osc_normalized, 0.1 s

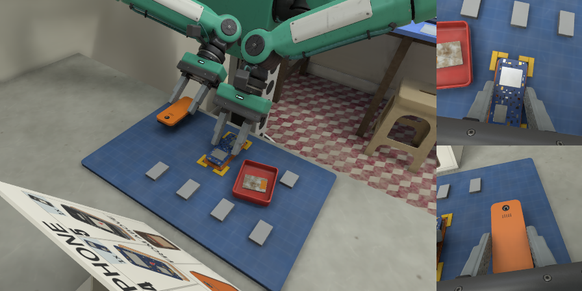R 458 125 54, 81 4 -58, 5 -100 -1, 47. L 487 277 34, 53 3 -85, 5 -100 0, 41. Camera 895 525 468, -61 -40 -68, -59 80 6

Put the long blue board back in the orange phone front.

[0.000, 0.000, 0.000, 0.000, 0.000, 0.000, 0.32, 0.000, -0.001, -0.013, 0.000, -0.006, 0.007, 0.35]
